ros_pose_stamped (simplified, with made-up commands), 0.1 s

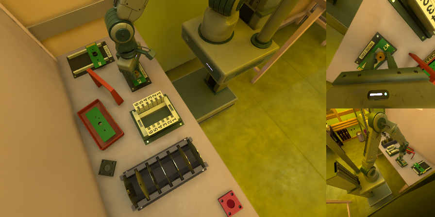R 487 37 910, 0 0 -100, 70 71 0, 33. Base. Camera 546 428 1440, -15 -35 -93, -88 47 -4
pose: {position: {x: 0.4868, y: 0.0373, z: 0.9101}, orientation: {x: 0.380, y: 0.925, z: 0.000, w: 0.002}}
gripper: {position: 0.0327}
base: {forward: 0.0000, left: 0.0000, turn_left: 0.000}

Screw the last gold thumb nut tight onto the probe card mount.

pose: {position: {x: 0.4867, y: 0.0374, z: 0.9101}, orientation: {x: 0.141, y: 0.990, z: -0.004, w: 0.003}}
